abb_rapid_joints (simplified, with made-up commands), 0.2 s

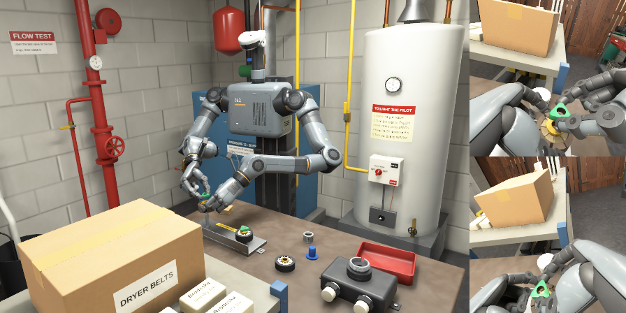R joints 36 18 -45 97 18 -59 97, 627 93 986, 9 74 -67, 95 -26 -16, 11, tips 17 26 123, 25 62 125, 6 45 63, -14 43 56. L joints 18 40 -31 109 32 -49 78, 622 111 943, 14 -70 -70, -96 -28 9, 32, tips 17 -13 123, 26 -78 125, 6 -45 63, -14 -43 56. Torso joints 698. Camera 1458 803 1443, -79 -54 -28, -55 83 -5
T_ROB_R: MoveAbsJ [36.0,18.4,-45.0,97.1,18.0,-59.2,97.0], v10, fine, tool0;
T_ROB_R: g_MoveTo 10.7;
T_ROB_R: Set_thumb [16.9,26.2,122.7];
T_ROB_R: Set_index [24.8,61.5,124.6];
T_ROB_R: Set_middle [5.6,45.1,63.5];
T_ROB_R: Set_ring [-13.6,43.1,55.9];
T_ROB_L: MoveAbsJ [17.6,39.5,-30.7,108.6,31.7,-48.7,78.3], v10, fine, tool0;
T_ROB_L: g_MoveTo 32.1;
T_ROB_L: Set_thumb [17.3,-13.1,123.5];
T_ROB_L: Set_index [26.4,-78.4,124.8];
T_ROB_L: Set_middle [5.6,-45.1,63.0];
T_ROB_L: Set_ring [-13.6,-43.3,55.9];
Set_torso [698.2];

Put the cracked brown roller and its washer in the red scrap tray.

T_ROB_R: MoveAbsJ [34.7,20.8,-43.6,99.1,19.8,-59.0,95.4], v100, fine, tool0;
T_ROB_R: g_MoveTo 0.0;
T_ROB_R: Set_thumb [18.9,35.2,120.7];
T_ROB_R: Set_index [23.8,52.5,121.6];
T_ROB_R: Set_middle [5.6,45.1,63.6];
T_ROB_R: Set_ring [-13.5,43.1,55.9];
T_ROB_L: MoveAbsJ [17.4,39.9,-30.5,109.0,32.0,-48.8,78.2], v20, fine, tool0;
T_ROB_L: g_MoveTo 16.9;
T_ROB_L: Set_thumb [21.3,-37.1,119.5];
T_ROB_L: Set_index [23.4,-52.4,118.8];
T_ROB_L: Set_middle [5.6,-45.2,62.9];
T_ROB_L: Set_ring [-13.4,-43.4,55.9];
